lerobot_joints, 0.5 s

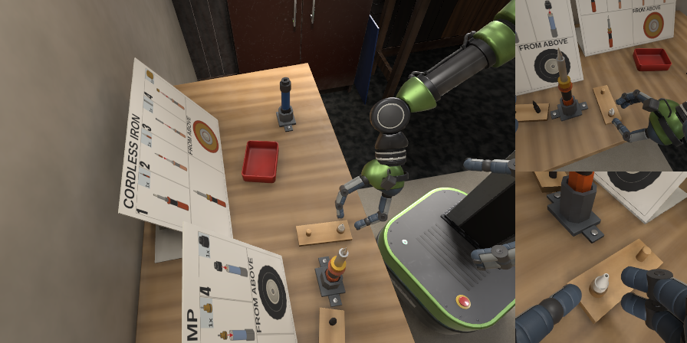R joints 15 -3 61 56 -60 -7, 507 -203 52, 79 14 -60, 40 -85 33, 31, tips 0 -24 145, 12 24 146, -12 23 146. L joints -17 -9 104 63 -81 35, 458 -57 289, 55 -61 -57, -75 -66 0, 126, tips 0 75 145, 12 -74 147, -12 -74 147. Torso joints 838. Camera 786 -54 682, -23 -50 -84, -84 53 -9
{"right_j1.pos": 14.5, "right_j2.pos": -3.1, "right_j3.pos": 61.0, "right_j4.pos": 56.1, "right_j5.pos": -59.8, "right_j6.pos": -7.3, "right_grip.pos": 24, "right_thumb_x.pos": 0.0, "right_thumb_y.pos": -24.3, "right_thumb_z.pos": 145.1, "right_index_x.pos": 11.5, "right_index_y.pos": 24.1, "right_index_z.pos": 146.1, "right_middle_x.pos": -11.5, "right_middle_y.pos": 22.8, "right_middle_z.pos": 146.2, "left_j1.pos": -17.0, "left_j2.pos": -9.1, "left_j3.pos": 104.4, "left_j4.pos": 62.5, "left_j5.pos": -80.7, "left_j6.pos": 34.6, "left_grip.pos": 100, "left_thumb_x.pos": 0.0, "left_thumb_y.pos": 75.2, "left_thumb_z.pos": 145.4, "left_index_x.pos": 11.5, "left_index_y.pos": -74.1, "left_index_z.pos": 146.5, "left_middle_x.pos": -11.5, "left_middle_y.pos": -74.1, "left_middle_z.pos": 146.5, "t1.pos": 837.9}

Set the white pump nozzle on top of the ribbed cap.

{"right_j1.pos": 12.8, "right_j2.pos": 2.7, "right_j3.pos": 50.8, "right_j4.pos": 58.8, "right_j5.pos": -56.2, "right_j6.pos": -10.7, "right_grip.pos": 19, "right_thumb_x.pos": 0.0, "right_thumb_y.pos": -21.6, "right_thumb_z.pos": 145.7, "right_index_x.pos": 11.5, "right_index_y.pos": 21.6, "right_index_z.pos": 146.4, "right_middle_x.pos": -11.5, "right_middle_y.pos": 20.1, "right_middle_z.pos": 146.2, "left_j1.pos": -17.0, "left_j2.pos": -9.2, "left_j3.pos": 104.5, "left_j4.pos": 62.6, "left_j5.pos": -80.7, "left_j6.pos": 34.6, "left_grip.pos": 100, "left_thumb_x.pos": 0.0, "left_thumb_y.pos": 75.2, "left_thumb_z.pos": 145.4, "left_index_x.pos": 11.5, "left_index_y.pos": -74.1, "left_index_z.pos": 146.5, "left_middle_x.pos": -11.5, "left_middle_y.pos": -74.1, "left_middle_z.pos": 146.5, "t1.pos": 837.9}
